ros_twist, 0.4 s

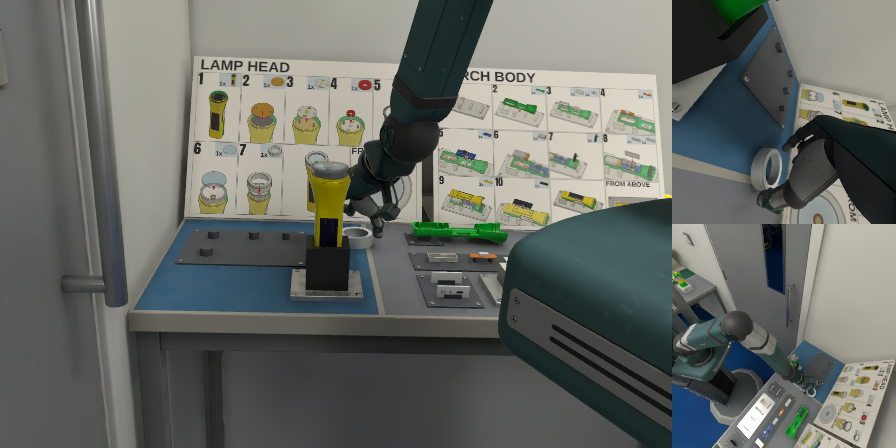R 659 -4 29, 33 -44 -84, 80 60 0, 43, tips 15 7 125, 15 86 126, 6 43 74. Camera -135 470 372, 82 -45 -34, -47 -88 4

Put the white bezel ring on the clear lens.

twist: {linear: {x: -0.001, y: -0.001, z: -0.025}, angular: {x: 0.00, y: 0.00, z: 0.00}}
gripper: {position: 0.043}
thumb: {thumb_x: 0.000, thumb_y: 0.000, thumb_z: 0.000}
index: {index_x: 0.000, index_y: 0.000, index_z: 0.000}
middle: {middle_x: 0.000, middle_y: 0.000, middle_z: 0.000}
